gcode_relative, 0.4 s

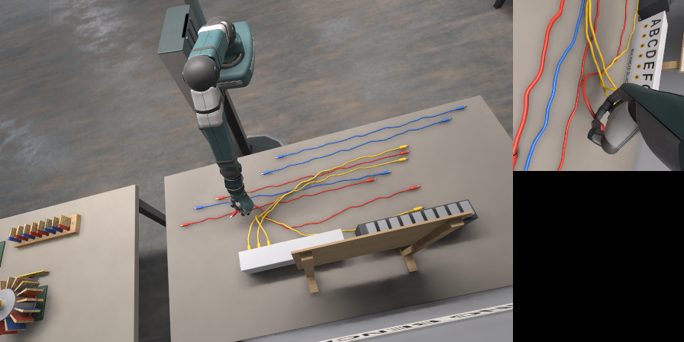R 47 -546 882, -56 -21 -80, 76 -52 -39, 0, tips 18 36 107, 19 51 108, 7 46 62. Base. Camera 342 -909 2004, -17 43 -89, 98 1 -18

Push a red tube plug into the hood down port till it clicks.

G91 G1 X31.4 Y20.4 Z-0.6 A4.6 B5.3 C15.1 S0.0
M100 (middle) 0.0 -1.1 1.1
